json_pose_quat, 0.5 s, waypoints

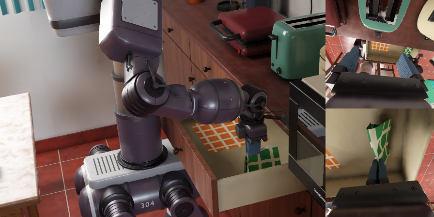R 295 -443 812, 1 0 -100, 0 -100 0, 2. L 546 -76 1181, 0 0 -100, 0 -100 0, 94. Camera -241 -1704 1670, 19 87 -45, 96 -26 -10
{"right": {"position": [0.295, -0.443, 0.812], "rotation": [0.001, -1.000, 0.000, -0.003], "gripper": 0.002}, "left": {"position": [0.546, -0.076, 1.181], "rotation": [0.000, -1.000, 0.000, 0.000], "gripper": 0.094}}

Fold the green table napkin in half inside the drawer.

{"right": {"position": [0.292, -0.379, 0.802], "rotation": [0.002, -1.000, -0.003, -0.003], "gripper": 0.000}, "left": {"position": [0.546, -0.077, 1.181]}}
